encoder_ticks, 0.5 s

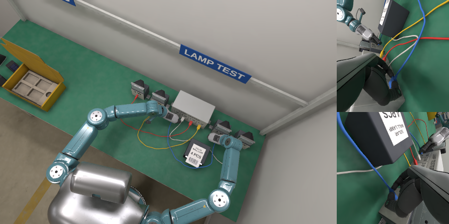R joints 122 49 -107 62 122 -64 -95, 701 -370 33, 38 -23 -89, 0 97 -25, 2, tips 17 34 106, 19 57 108, 7 45 62. L joints 108 5 -87 61 91 -46 -44, 702 -86 34, 43 -3 -90, -1 100 -3, 6, tips 17 -32 107, 18 -60 108, 6 -45 62. Torso joints 89. Base. Camera 257 -182 1289, 34 11 -93, 45 -89 6
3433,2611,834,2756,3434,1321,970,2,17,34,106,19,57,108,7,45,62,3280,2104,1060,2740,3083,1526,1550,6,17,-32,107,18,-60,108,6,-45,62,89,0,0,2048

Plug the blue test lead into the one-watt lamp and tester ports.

3426,2595,840,2727,3438,1315,959,0,17,38,105,19,52,105,7,45,62,3279,2092,1067,2710,3092,1516,1527,0,17,-37,105,19,-55,105,6,-45,62,89,0,0,2048
